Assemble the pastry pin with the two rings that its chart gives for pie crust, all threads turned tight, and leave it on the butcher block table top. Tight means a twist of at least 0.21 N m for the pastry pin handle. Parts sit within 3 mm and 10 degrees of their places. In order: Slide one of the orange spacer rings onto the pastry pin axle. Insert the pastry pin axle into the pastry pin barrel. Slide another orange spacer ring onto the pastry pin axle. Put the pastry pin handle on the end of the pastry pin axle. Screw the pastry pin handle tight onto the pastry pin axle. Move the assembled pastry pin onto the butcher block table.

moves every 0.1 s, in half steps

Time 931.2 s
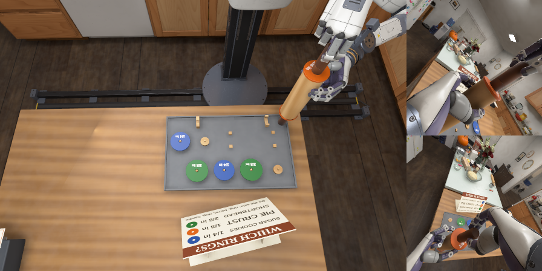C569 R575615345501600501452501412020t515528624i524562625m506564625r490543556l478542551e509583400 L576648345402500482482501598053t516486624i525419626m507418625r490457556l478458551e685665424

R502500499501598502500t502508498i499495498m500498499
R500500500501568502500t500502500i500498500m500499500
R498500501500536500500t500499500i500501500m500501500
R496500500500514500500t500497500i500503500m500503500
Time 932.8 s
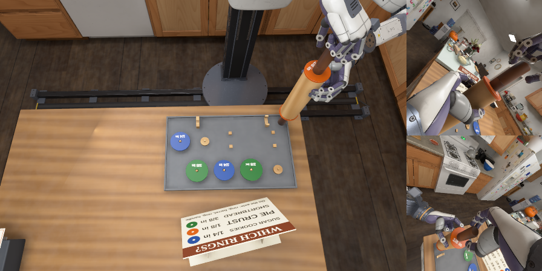C569 R575615345500600500579500439036t515521624i524573625m506573625r490541566l478539559e487598390 L576648345402500481481501598052t516486624i524419625m507418625r490457556l478458551e685665424

R500502496502386499500e527558467
R503502497499386498500
R504500498499390498500t500504500i500495500m500496500
R502502499500404500500
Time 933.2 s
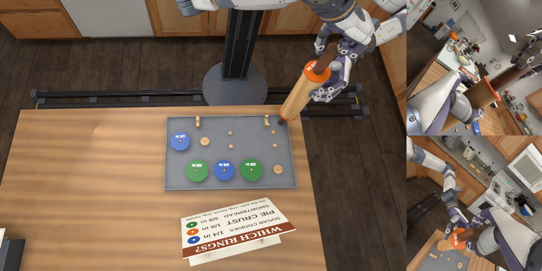C569 R575615345501600500599499511033t515523624i524570625m506571625r490541566l478539559e496608384 L576648345402500481481501598052t516486624i524419625m507419625r490457556l478458551e685665424

R500502500500428500500t500504500i500495500m500496500
R500502500500460500500t500504500i500495500m500496500
Ri500495500m500496500
R497502499498498501500t500503500i500494500m500495500
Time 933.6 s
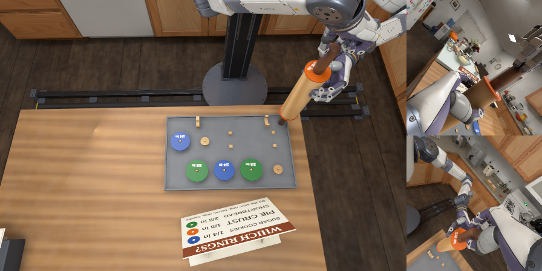C569 R575615345501600500593499536024t515527624i524565626m506567625r490541566l478539559e507608384 L577648345402500481481501598052t516486624i524419625m507418625r490457556l478458551e685665424

Rt500504500i500499500m500501500
Rt500503499i499497499m500499499
R501502497t501509497i499495498m500496498r500500498l501500499
Rt501514496i498491497m499491497r500500497l501500497
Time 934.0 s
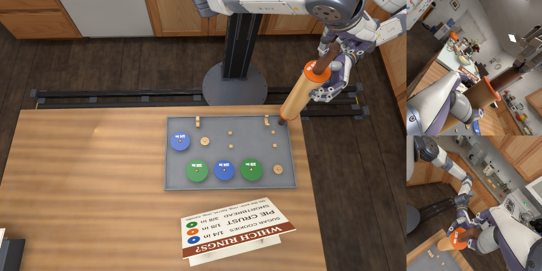C569 R575615345501600500593499536021t515529624i524564625m507566625r490541565l479539559e507608384 L577648345402500481481501598052t516486624i524419625m507418625r490457556l478458551e685665424

Rt502515495i498491497
R499500498t501515496r500500497
R499500498500512500500t503524492i498487496m500488496r500500497l500500498
R499500498500534500500t503527490i498485495m500487495l501501498e456498499
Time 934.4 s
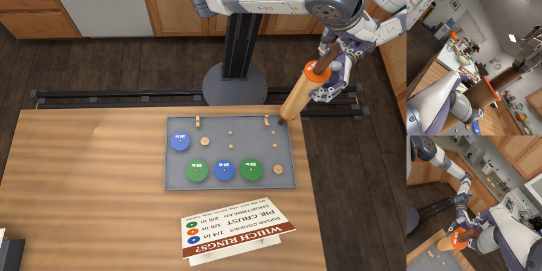C569 R575615345501600500595499531019t515530624i524563625m506566625r490540562l479539555e506608384 L577648345402500481481501598052t516486624i524419625m507418625r490457556l478458551e685665424

R499500498500558500500t503528489i498484494m500486494r500500497l501501498
R497500499502576499500i498484495m499485494r500500497l500501498
R497500499502586499500l500500498
R499500498502590499500r500501497l500500498e437468520
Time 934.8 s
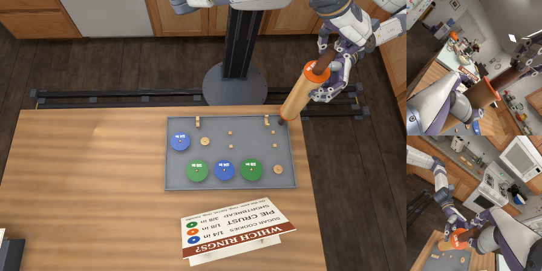C569 R575615345500600501598500479018t514530624i525562625m505566625r490540559l479540553e493607385 L576648345402500481481501598052t516486624i524418625m507418625r490457556l478458551e685665424

R501500497500592500500
R501500497500592500500
R499500498500592500500t506528489i497487495r499501499l500501499
R499500498500592500500e508442534
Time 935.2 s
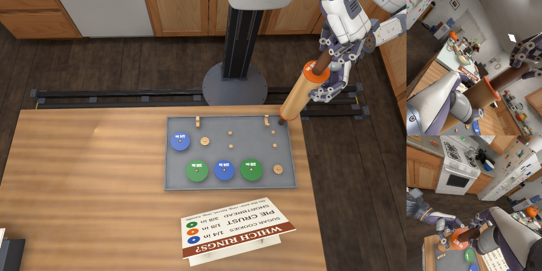C569 R575615345501600501567500426018t512531623i525561625m505566625r490542557l479541551e486598390 L576648345402500482482501598052t516486624i524418625m507418625r490457556l478458551e685665424

R498500496500582500500
R498500496501568502500t508528489i496487495m500484493r500501499
R498500496501546502500
R498500496498524501500t511528489r500501499l500501500
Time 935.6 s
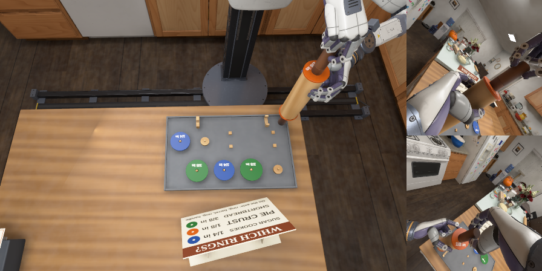C569 R575615345501600501532500405018t510531623i525561625m506566625r490542556l478541551e491590395 L576648345402500482482501598053t516486624i524418625m507418625r490457556l478458551e685665424

Lt500460488i498521497
hold
Rt513528489i497486495
R498500496501502502500
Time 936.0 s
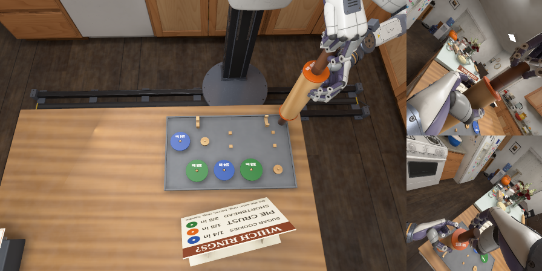C569 R575615345502600500531499405018t510531623i525561625m506566625r490543556l478542551e491590395 L576648345402500482482501598053t515486624i524418626m507418625r490457556l478458551e685665424

R498500496501514502500
R498500496501532502500e523478512
R499500498501544502500t513528488
R499500498501548502500
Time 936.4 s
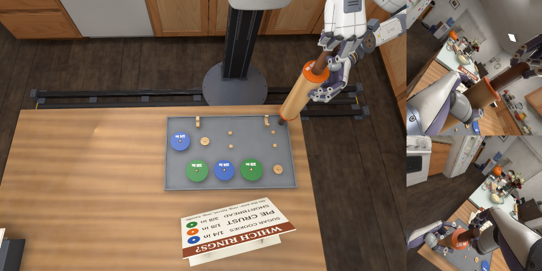C569 R575615345501600500510500400018t511530623i525561625m506565625r490543556l478542551e495587397 L576648345402500482482501598053t515485624i524418626m507418626r490457556l478458551e685664424

R499500498500536500500
R498500496500518500500
R497500497t514529488i496485494
hold
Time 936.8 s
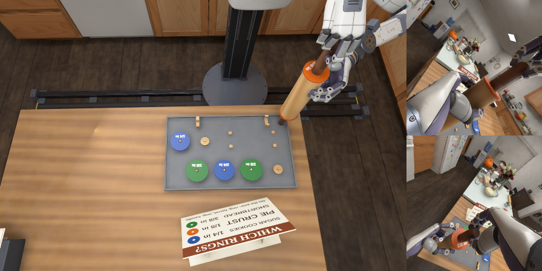C569 R575615345502600500499500400018t511530623i525561625m506565625r490543556l478542551e498585398 L576648345402500482482500598053t515485624i524418626m507418626r490457556l478458551e685664424

hold
R500500500501516502500t515529488
R499500498501526502500
R501500497501524502500
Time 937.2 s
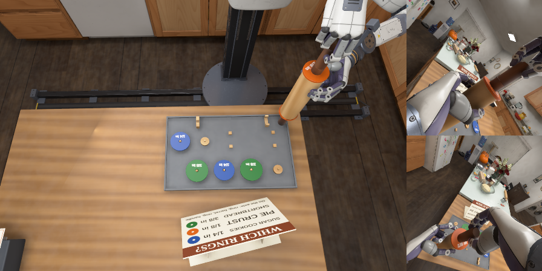C569 R575615345501600500488500401018t511530623i525561625m506565625r490543556l478542551e500584398 L576648345402500482482500598053t515485624i524418626m507418626r490457556l478458551e685664424

hold
R497500499t516529488i496484494
hold
hold
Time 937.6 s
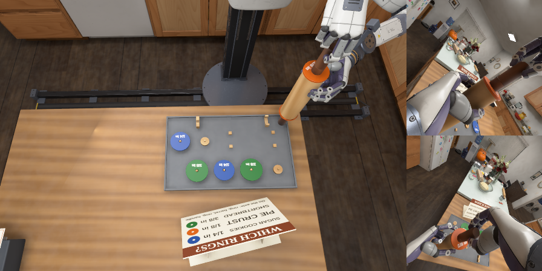C569 R575615345501600500486500401018t512530623i526561625m506565625r490543556l478542551e501584398 L576648345402500483483500598053t515485624i524418626m507418626r490457556l478458551e685664424

hold
Rt512521493i496488496m500490496
Rt503506499i499497499m500497499
R499500498t500499500i500501500m500501500
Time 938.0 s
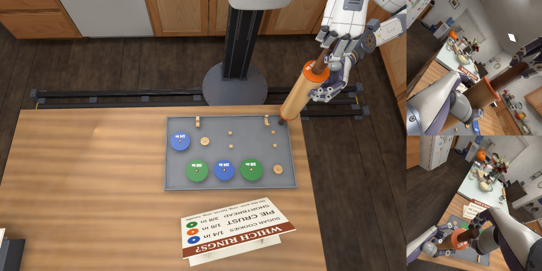C569 R575615345501600500486500401020t512529624i526562625m506565625r490543556l478542551e501584398 L576648345402500482482501598053t515486624i524418626m507418626r490457556l478458551e685664424

Rt500497500i500503500m500504500
Rt500495500i500506500m500506500r500500501
Rt501490500i500513500m500511501r500499502l500500503
Rt502491500i500513499m500506500r500498506l501498505
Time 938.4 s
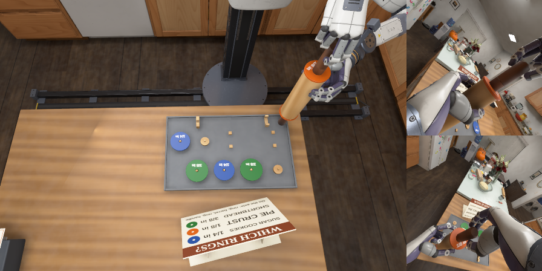C569 R575615345501600500485500401036t513522624i526571626m506573625r490542557l478542552e502584398 L577648345402500482482500598052t515486624i524418626m507418626r490457556l478458551e685664424

Rt502495500i498507499r500499504l501497506
Ri498501500r500497504l500498503
Rr500498503l500500502
R497500499t501493501i499506501m501508501r500499503l500500502
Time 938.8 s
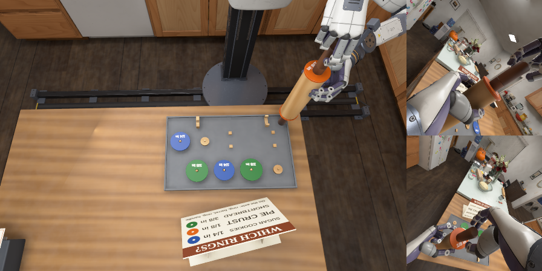C569 R575615345501600500485500401041t514519624i524575625m506574625r490539563l478540557e502584398 L577648345402500481481500598052t515486624i524418626m507418626r490457556l478458551e685665424

R481494502t501491500i500509500m501510500r500500502
R462492503499500498500t500493500i500506500m500507500r500500502l501499502e461492510
R450496506499500494500t500490500i500509500m500509500r500500502
R451506508499502487500t500494500i500505500m500505500r500501501
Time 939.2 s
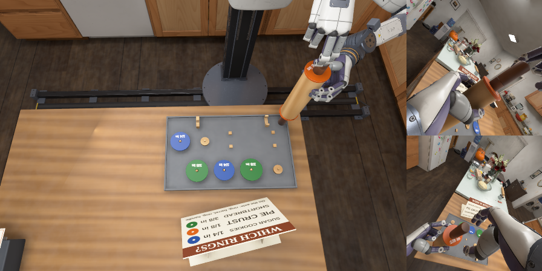C569 R568614346504600500485500401063t515508624i524586626m506586625r490539565l479539559e495583400 L577648345402500481481500598052t515486624i524418626m507418626r490457556l478458551e685665424

R461524506495502478500t500494500i500506500m500506500r500501501
R474542505492504471500t500497500i500503500m500504500
R483554505491504465500
R485558506492506462500t500498500i500502500
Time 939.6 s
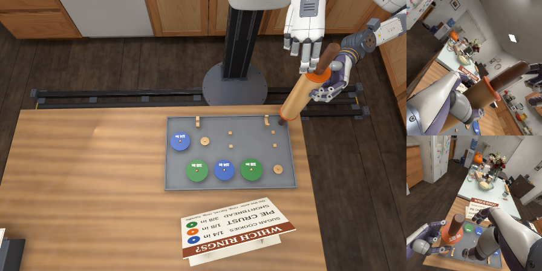C569 R563622347524597493482498402072t515503624i524590626m506591625r490540566l479539559e479588399 L577648345402500481481500598052t515486624i524418626m507418626r490457556l478458551e685665424

R484558504492506462500e424542500
R483558505492504462500m500501500e427544503
R485558506492504462500e432550503
R485560506492504462500t500499500i500501500e436556503
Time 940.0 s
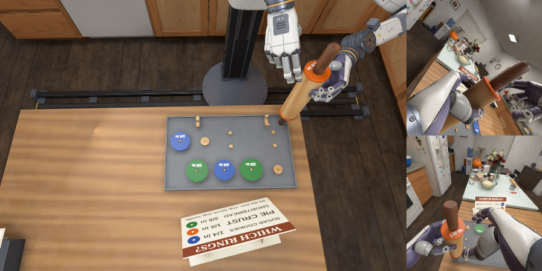C569 R561634348549586487478497402074t515503624i524591626m506591625r490540566l479539559e464598399 L577648345402500481481501598052t515486624i524418626m507418626r490457556l478458551e685665424

R487560505491506463500
R485562506491506463500t500499500m500501500
R485562506492504462500
R487562505492504462500t500499500i500501500m500501500
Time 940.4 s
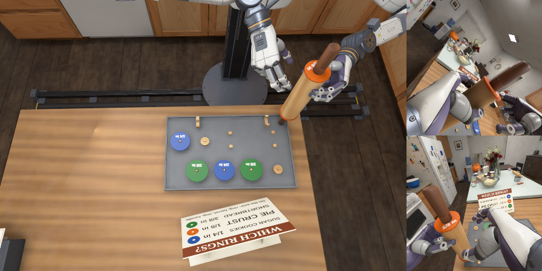C569 R559645350569570480474497403075t515502624i524592626m506592625r490540566l479539559e453611400 L577648345402500481481500598052t515486624i524418626m507418626r490457556l478458551e685665424

R489560505491506463500m500501500
R493558505491506465500t500499500i500501500m500501500e470578502
R501554502492504466500
R508550499494502470500
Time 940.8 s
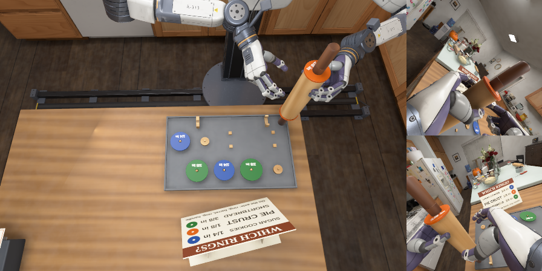C569 R559656350583550474470498405077t515501624i524593626m506593625r490540566l479539559e446627400 L577648345402500481481500598052t515486624i524418626m507418626r490457556l478458551e685665424

R517546495494502476500e505588487
R525542492496504480500t500501500m500499500e515590485
R534536488495504483500i500499500e528586479
R539534485496502486500i500501500e535582481
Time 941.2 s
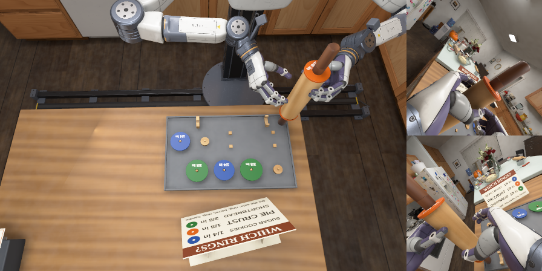C569 R565663349588537470468499405076t515501624i524592626m506592625r490540566l479539559e448644397 L576648345402500481481500598052t515486624i524418626m507418626r490457556l478458551e685665424

R545530483497502488500t500506500i500498500m500497500r500500499l500500499e540578481
R545528483498502490500t500501500i500501500m500499500r500501500l500500501e541576485
R539524485499502492500t500505500i500498500m500497500r500500499l500500499e537570491
R528518488498500494500t500498500i500499500m500501500r500500501l500500501e528560499
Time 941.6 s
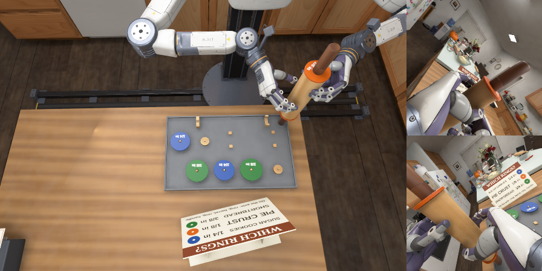C569 R573668346590532469467500405071t515505624i524592626m506590625r490540565l479539559e456659394 L577648345402500481481500598052t515486624i524418626m507418626r490457556l478458551e685665424

R517510493498500496500t500498500e519544503
R507506497e510530504
hold
hold
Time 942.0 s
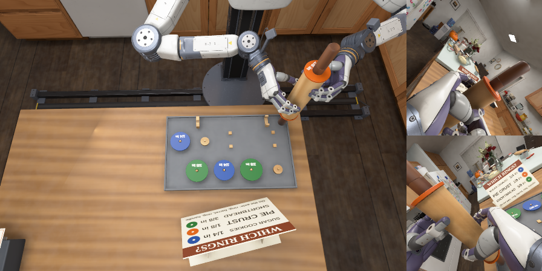C569 R574670345590530469467500405074t515503624i524591626m506591625r490540566l479539560e459666394 L577648345402500481481500598052t515486624i524418626m507418626r490457556l478458551e685665424

Rt500501500m500499500
Rt500505500i500496500m500495500
hold
Ri500496500m500495500
Rt500504500i500496500m500495500
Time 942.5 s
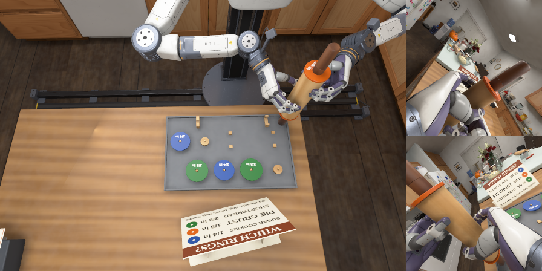C569 R574669345590530469468500405064t515507624i524587626m506586625r490540566l479539560e459666394 L577648345402500481481500598052t515486624i524418626m507418626r490457556l478458551e685665424

Rt500504500i500496500m500495500
Rt500504500i500496500m500495500
Rt500504500i500496500m500495500
Rt500504500i500496500m500500499
Rt500501500i500500499m500499500
Rt501516498i499493499m500492498r500500498l500500498
Rt502531494i499485498m500484497r500500497l501500497
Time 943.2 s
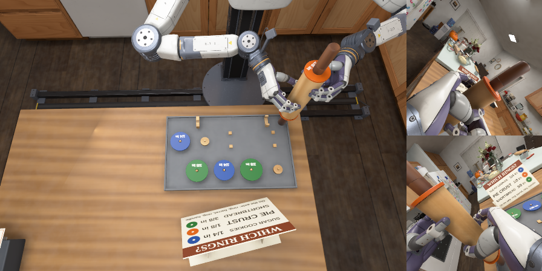C569 R575669345590530469468500405055t515512624i524582625m506582625r490540565l478539559e459666394 L577648345402500481481501598052t515486624i524418626m507418625r490457556l478458551e685665424

Rt503540489i498480497m499480494
Rm499480495r500500497l501501497
Rt503540488i498478496m499478494r500500497
R499500498l501500498
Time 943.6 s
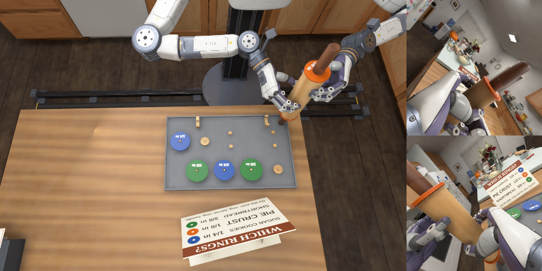C569 R575669345590530469467500405053t515514624i523582625m506581625r490540561l479540555e459666394 L577648345402500481481501598052t515486624i524418626m507418625r490457556l478458551e685665424

Rr500500497l500500498
hold
Rr500500497l500500498 Lt501471493i499515498m499515496
Lt500491499i500504500m500505499
Rr500501498l500501498 Lt500501500i500499500m500499500
Lt500503500i500497500m500497500
Lt499506500i500495500m500495500
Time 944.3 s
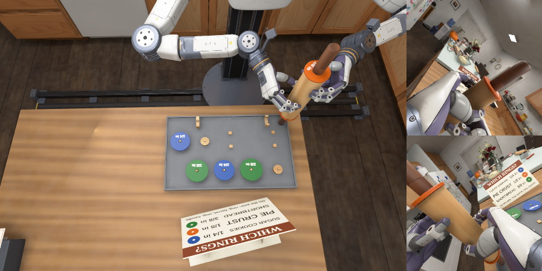C569 R575669345590530469467500405053t515513624i523581625m506581625r491541558l479540552e459666394 L577649345402500481481500598057t516488624i524416626m507416626r490457556l478458551e685665424

Rr499501499l500501499 Lt499515499i499485499m500486499r500500503l500500503
Lt499513500i500489500m500489500r500501504l501502505
Lt500507500i500496500m500496500r500502507l501503506
Rr500501499 L504500500t500505500i500498500m500497500l501501503
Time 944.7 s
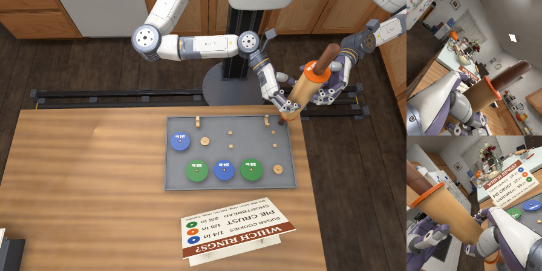C569 R574669345590530469468500405053t515513624i523581625m506581625r490541557l478541551e459666394 L577649345402500481481500598082t515502624i524404626m507405625r490458560l478460555e685665424

L519500505r500500503l500500502
R500496500 L538500508t500502500r500500502l500500502
R496480502 L555500511r500500502
R492462501 L562500513
